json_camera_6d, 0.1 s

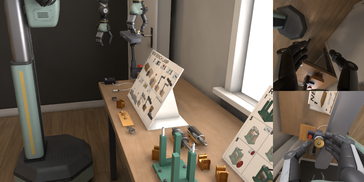R 8 -348 1508, 0 94 35, -83 19 -52, 36, tips 0 -28 145, 23 26 146, 0 26 147, -23 26 146. L -236 -359 1980, 0 93 36, 72 -25 65, 61, tips 0 40 145, 23 -38 146, 0 -38 146, -23 -38 146. Base. Camera 557, 0 -94 -35
{"right": {"position": [0.008, -0.348, 1.508], "rotation": [0.551, 0.289, -0.783, -0.834, 0.193, -0.516], "gripper": 0.036, "thumb": [0.000, -0.028, 0.145], "index": [0.023, 0.026, 0.146], "middle": [0.000, 0.026, 0.147], "ring": [-0.023, 0.026, 0.146]}, "left": {"position": [-0.236, -0.359, 1.980], "rotation": [-0.693, -0.257, 0.673, 0.721, -0.245, 0.649], "gripper": 0.061, "thumb": [0.000, 0.040, 0.145], "index": [0.023, -0.038, 0.146], "middle": [0.000, -0.038, 0.146], "ring": [-0.023, -0.038, 0.146]}, "base": [0.000, 0.000, 0.000]}

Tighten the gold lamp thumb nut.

{"right": {"position": [0.008, -0.348, 1.508], "rotation": [0.878, 0.166, -0.448, -0.478, 0.304, -0.824], "gripper": 0.037, "thumb": [0.000, -0.028, 0.145], "index": [0.023, 0.025, 0.146], "middle": [0.000, 0.027, 0.146], "ring": [-0.023, 0.025, 0.147]}, "left": {"position": [-0.236, -0.359, 1.980], "rotation": [-0.693, -0.258, 0.673, 0.721, -0.246, 0.648], "gripper": 0.062, "thumb": [0.000, 0.040, 0.145], "index": [0.023, -0.039, 0.146], "middle": [0.000, -0.039, 0.146], "ring": [-0.023, -0.039, 0.146]}, "base": [0.000, 0.000, 0.000]}
